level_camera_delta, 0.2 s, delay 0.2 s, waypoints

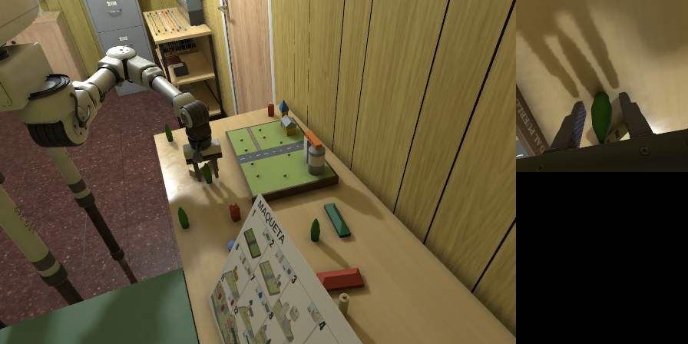R -213 659 825, -1 100 -1, -97 -1 -26, 45. Base. Camera 686, -5 62 78, 100 8 0

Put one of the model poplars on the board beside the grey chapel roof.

R500500500500498499455 B499500500
